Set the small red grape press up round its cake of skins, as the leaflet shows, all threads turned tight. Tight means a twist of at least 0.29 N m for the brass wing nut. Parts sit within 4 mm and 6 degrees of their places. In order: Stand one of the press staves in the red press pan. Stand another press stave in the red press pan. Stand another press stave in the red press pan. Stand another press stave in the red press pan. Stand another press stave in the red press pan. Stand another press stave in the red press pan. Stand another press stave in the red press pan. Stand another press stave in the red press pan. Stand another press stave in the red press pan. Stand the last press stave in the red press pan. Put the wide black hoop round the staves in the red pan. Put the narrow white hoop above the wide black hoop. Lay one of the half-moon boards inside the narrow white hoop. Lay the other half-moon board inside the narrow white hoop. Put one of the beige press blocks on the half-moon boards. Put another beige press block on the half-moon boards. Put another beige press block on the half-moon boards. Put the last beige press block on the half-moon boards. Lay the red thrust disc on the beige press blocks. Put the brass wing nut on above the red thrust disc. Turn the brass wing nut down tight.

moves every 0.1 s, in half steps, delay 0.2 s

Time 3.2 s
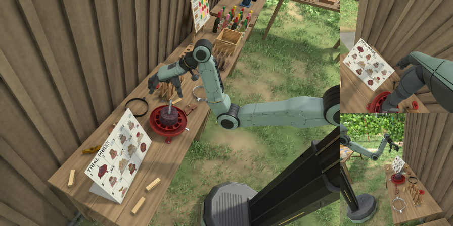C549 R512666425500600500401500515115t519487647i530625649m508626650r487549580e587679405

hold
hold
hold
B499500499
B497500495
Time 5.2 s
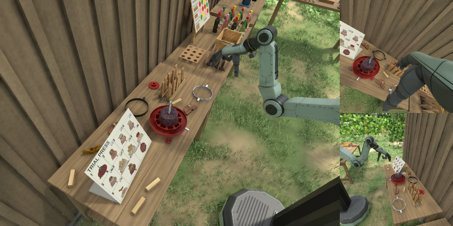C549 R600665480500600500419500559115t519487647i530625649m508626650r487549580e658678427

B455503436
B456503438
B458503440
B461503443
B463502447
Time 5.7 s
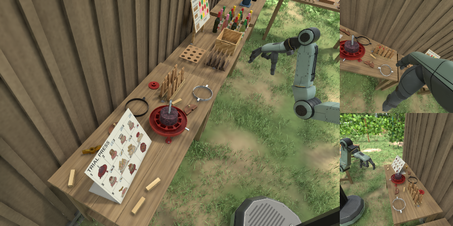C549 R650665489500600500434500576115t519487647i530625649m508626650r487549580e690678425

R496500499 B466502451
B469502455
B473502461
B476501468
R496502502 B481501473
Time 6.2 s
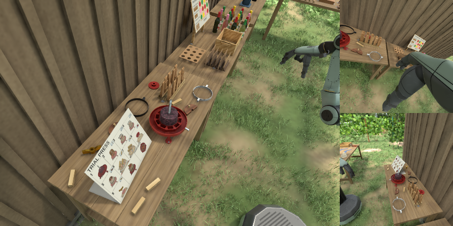C549 R693665488500600500451500587115t519487647i530625649m508626650r487549580e721678417

B485501478
B490501484
R496500502 B495501491
hold
B505501498
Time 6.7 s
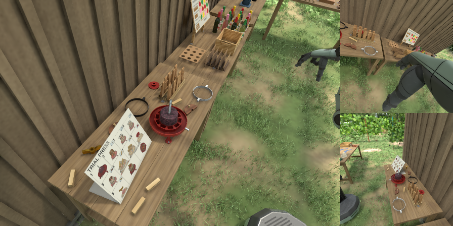C549 R711665484500600500458500591115t519487647i530625649m508626650r487549580e735678410

B511501499
R498502502 B517501498
B523501497
B528501497
B533500497
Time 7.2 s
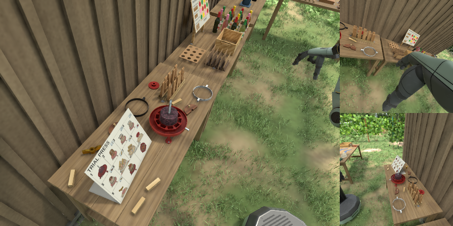C549 R705665490500600500457500590115t519487647i530625649m508626650r487549580e731678416

B538500497
B543500499
B547500500
B550500501
B553500502
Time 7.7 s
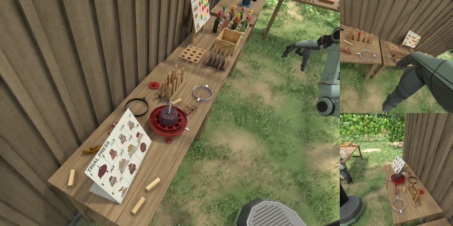C549 R695665507500600500456500590115t519487647i530625649m508626650r487549580e723678431

B557500502
B560499502
B561499503
B562500506
B564500507
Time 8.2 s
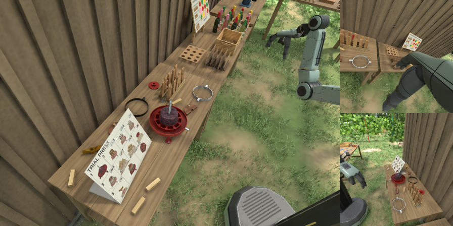C549 R678665535500600500455500589115t519487647i530625649m508626650r487549580e707678458

B564499505
B563499506
B562500508
B561500508
B560500507
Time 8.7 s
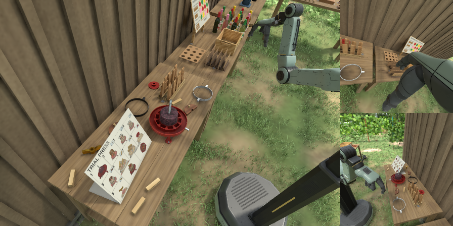C549 R655665568500600500452500588115t519487647i530625649m508626650r487549580e685678495

B557500507
B554500507
B551500506
B547500505
B542500505
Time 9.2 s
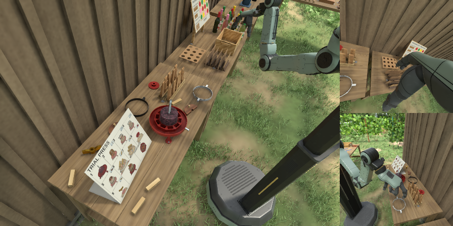C549 R638665592500600500450500587115t519487647i530625649m508626650r487549580e671678517

B538500505
B533500504
B528500503
B522500503
B517500502
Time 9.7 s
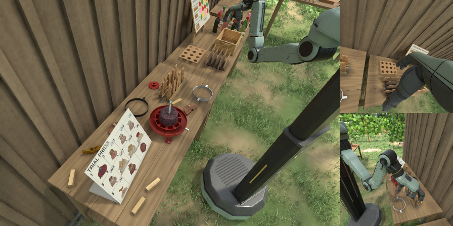C549 R623665611500600500449500586115t519487647i530625649m508626650r487549580e656678539

B511500501
B505500501
hold
hold
hold
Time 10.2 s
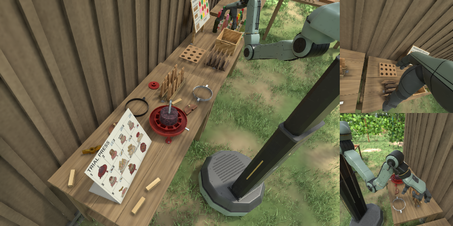C549 R620666615500600500448500586115t519487647i530625649m508626650r487549580e653678544

hold
hold
E503500
E519501
E545503
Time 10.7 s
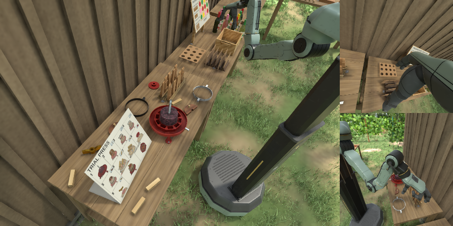C549 R620665615500600500448500586115t519487647i530625649m508626650r487549580e653678544

E577504
E607506
E630507
E645508
E650509
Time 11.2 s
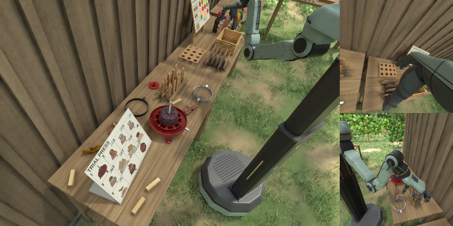C549 R620665615500600500448500586115t519487647i530625649m508626650r487549580e653678544

E645508
E630508
E606506
E575504
E542502
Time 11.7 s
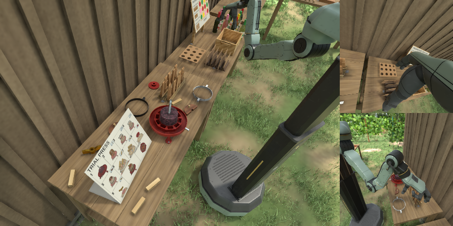C549 R620665615500600500448500586115t519487647i530625649m508626650r487549580e653678544

hold
hold
hold
hold
hold
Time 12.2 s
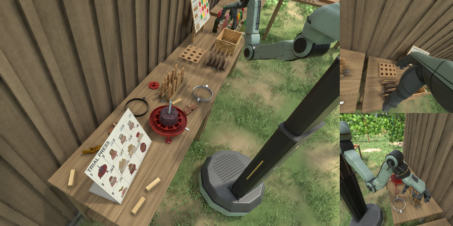C549 R620665615500600500448500586115t519487647i530625649m508626650r487549580e653678544

hold
R480510489500498500500t500502501i500495501m500498500
R458522473500494500500t500506501i500492501m500494500
R440534462502490500500t500509501i500489500m500491500
R427542455502490502500t500511501i500490500m500489500
R423546450500490502500t500509501i500490500m500489500
R422548446500488500500t500506500i500490500m500489500
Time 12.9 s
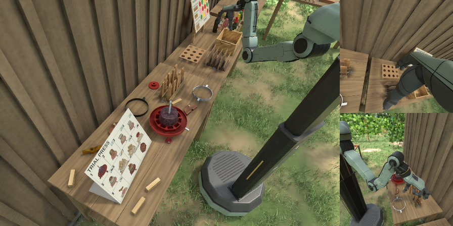C549 R612670610500600501445500583108t519491648i530616650m508620650r487549580e649682539

R420550446500488500500t500504499i500489500m500489500
R420550448500488502500t500503498i500489500m500489500
R420550448500488502500t500506499i500489500m500489500
R420550448500488502500t500508500i500489500m500489500
R422550446500488502500t500510500i500489500m500489500
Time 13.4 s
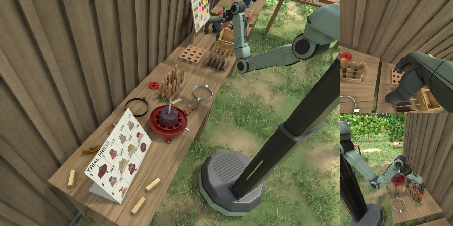C549 R590683595499600501436499577079t520503649i530599650m508603650r487549580e641691525

R422550446500488502500t500511500i500489500m500489500
R420550448502488502500t500511500i500489500m500489500
R420550448502488502500t500511500i500494500m500489500
R422550448500488502500t500511500i500495500m500495500
R422550446500488502500t500511500m500496500
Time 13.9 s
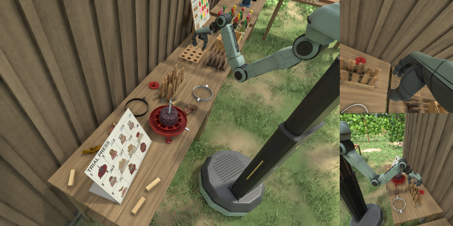C549 R565699578498600502427497568044t520519649i530580650m508583650r487549580e634699510

R422550448500488502500t500511500
R422550448500488502500t500508498i500495498m500494498r500500499
R420550448500488502500t500501500i501500500m500499500
R420550448500488502500t500501500
R422550448501488504500t500507499i500498500m500498500
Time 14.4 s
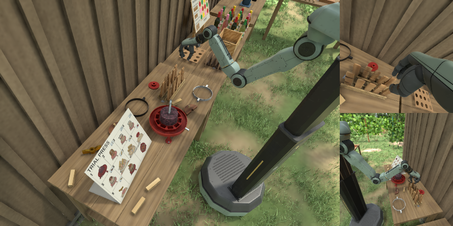C549 R543713563498600502419497559022t520534648i530575649m508576649r487549580e629700501

R423552450503488504500t502522494i498490497m500491496r500500497
R424556450502488502500t499500500i500501500m500501500r500500501
R427558451500490502500t499493502
R436562458501492504500
R447564467501492504500
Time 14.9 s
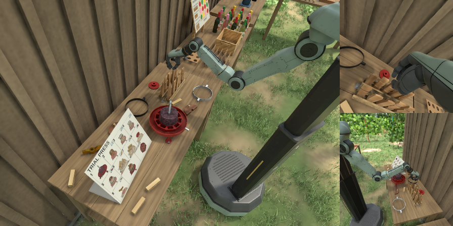C549 R522729548497600502413496549011t520543646i530573649m508573648r487549579e622699495

R467558480t500499500
R487544492500498502500
R498524498
hold
hold
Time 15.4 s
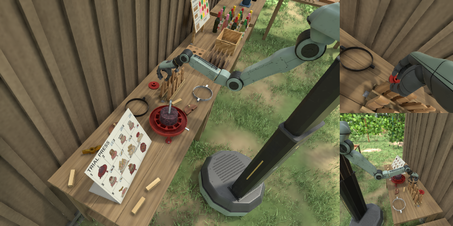C549 R512743542496600502411495545023t519535648i531577650m508577650r487549580e620698493

hold
hold
R500512502
R502526502
R504532501
R502532500
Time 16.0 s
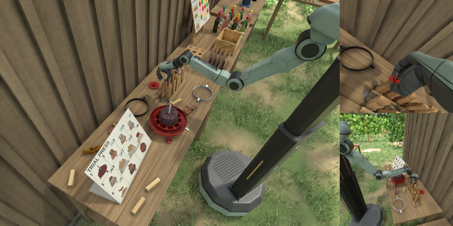C549 R512746542495600503411495545023t519535648i531577650m508577650r487549580e620698492

R500528500
R500524500
R500514500
hold
hold
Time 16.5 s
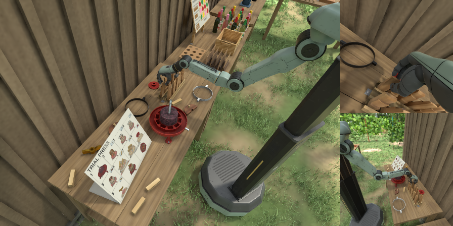C549 R512753542495600502411495545023t519535648i531577650m508577650r487549580e621699492

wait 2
Rt500503500i500497500m500497500
Rt500504500i500495500m500495500
Rt500504500
Rt500504500i500495500m500495500
Rt500504500i500495500m500495500
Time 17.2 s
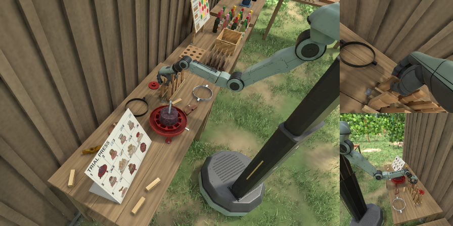C549 R512754542495600502411495545016t519538648i531574650m508574650r487549580e621699492

Rt500504500i500495500m500495500
Rt500504500i500495500m500495500
Rt500501500i499499500m500499500
Rt501509497i499496498m500497498r500500498
Rt502518494i498493497m500493496r500500496
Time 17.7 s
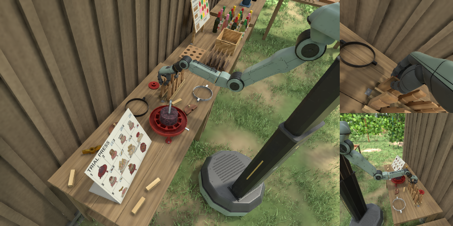C549 R512754542495600503411495545007t519541649i531568651m508568650r487549580e621699492

Rt503523492i498489496m499490495
Rt502521492r500500496
R500488500t502521492i498488496m499489495r500500497
R500470500r500500497
R500454498r500500497
R499448492500498500500
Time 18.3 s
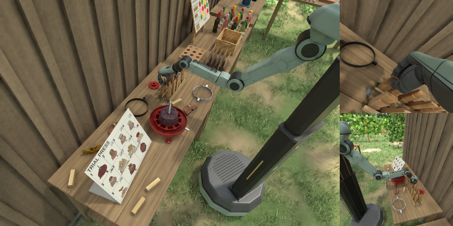C549 R512753542495600502411495545005t519544648i531568650m508568650r487549575e621699492

R494452475500488500500r500501497
R489456451500478500500
R487462435500470500500r500501497
R484470427500466500500
R483476424500464500500r499501498
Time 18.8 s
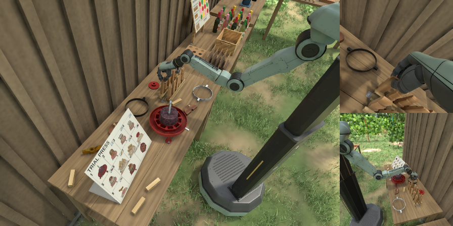C549 R511740536495600502407494537005t519544648i531567650m508567650r487550570e620699491

R483480422500464502500
R483482422498464502500
R483484424498464500500
R483484424500464500500
R483486424500464500500
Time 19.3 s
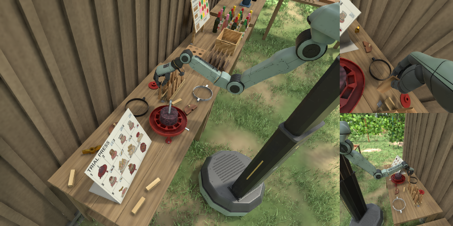C549 R507733514493600501400493504005t519544648i531567650m508567650r486551568e619699487

R485488423498464500500
R485488423498464502500
R487490423498464502500
R490492425498464500500
R492494426498464500500
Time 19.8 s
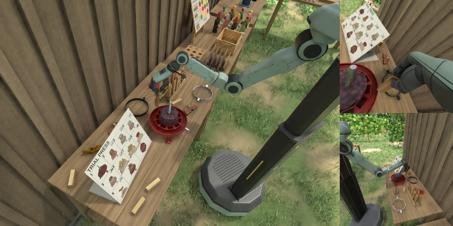C549 R503730492492600499405492469005t519544648i531567650m508567650r486551568e614697483

R494492428498464500500
R500496429498464500500
R507496432500464500500
R516498437500464498500
R527500446500466498500
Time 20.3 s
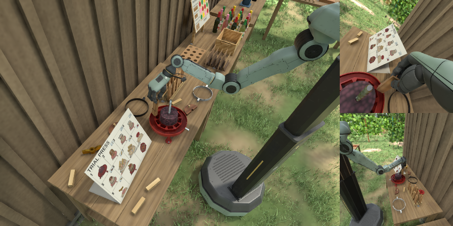C549 R501728472493600496422492438005t519544648i531567650m508567650r486551568e608693479

R536502453500466498500
R543506464500468498500
R543514476501472496500
R534520485501480496500
R519516493500490498500
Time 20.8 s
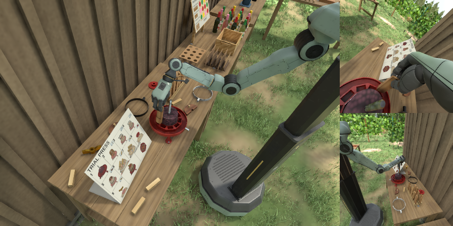C549 R509728457495600495447493416005t519544648i531567650m508567650r486551568e607692476

R508508499
hold
hold
hold
hold
